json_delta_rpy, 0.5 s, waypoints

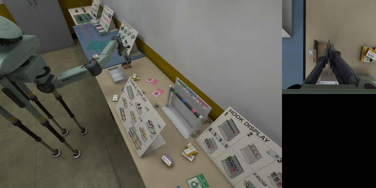R 783 436 86, 31 16 -94, 46 -89 0, 2. Base. Camera 916 -743 847, 0 68 -73, 100 -1 -2

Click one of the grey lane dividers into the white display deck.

{"arm": {"position": {"x": -55.9, "y": -107.7, "z": 22.9}, "rotation": {"roll": -0.1, "pitch": 0.2, "yaw": -0.4}, "grip": 0.00}}
